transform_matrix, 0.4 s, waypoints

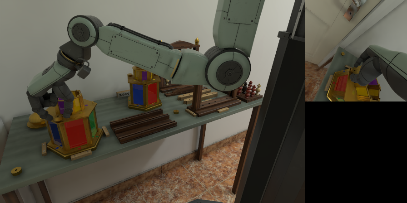R 551 45 155, 8 -19 -98, 93 37 0, 14, tips 19 32 148, 22 78 150, 8 52 85, -13 50 75. Base. Camera 201 469 423, 14 -89 -43, -99 -15 -1
matrix: -0.364 0.928 0.075 0.551 0.908 0.372 -0.192 0.045 -0.206 -0.002 -0.979 0.155; gripper: 0.014; thumb: 0.019 0.032 0.148; index: 0.022 0.078 0.150; middle: 0.008 0.052 0.085; ring: -0.013 0.050 0.075
base: 0.000 0.000 0.000

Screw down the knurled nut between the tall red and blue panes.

matrix: -0.363 0.929 0.076 0.551 0.908 0.371 -0.192 0.045 -0.206 -0.001 -0.978 0.155; gripper: 0.001; thumb: 0.003 0.041 0.148; index: 0.038 0.068 0.150
